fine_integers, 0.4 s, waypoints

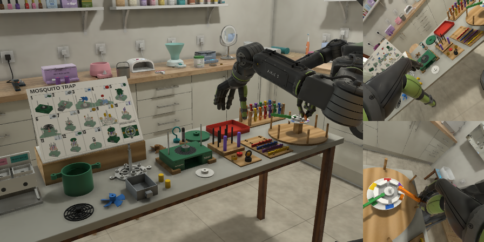R 369 -165 134, 0 0 -100, -77 -64 0, 1, tips 15 38 124, 24 55 125, 6 55 126, -10 43 56, -22 41 51. L 289 453 311, 0 -1 -100, -94 35 0, 96, tips 15 12 123, 21 -106 124, 4 -106 125, -13 -107 122, -28 -104 102. Base. Camera -386 1272 646, 71 -62 -33, -66 -75 -2
36928,-16451,13405,-28410,13355,22,129,1536,3850,12429,2360,5483,12527,629,5475,12556,-995,4320,5570,-2170,4149,5123,28904,45300,31070,17947,-25724,49,9600,1506,1201,12308,2109,-10567,12423,399,-10620,12530,-1253,-10689,12155,-2813,-10438,10222,0,0,0

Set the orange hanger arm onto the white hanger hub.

36409,-17119,11574,-29413,11102,39,0,1718,5059,12026,2248,4867,12312,577,4838,12268,-1011,4305,5562,-2103,4063,5204,28922,45245,31072,17943,-25723,41,9600,1506,1197,12309,2109,-10565,12424,399,-10619,12530,-1253,-10689,12155,-2813,-10438,10222,-13,20,0
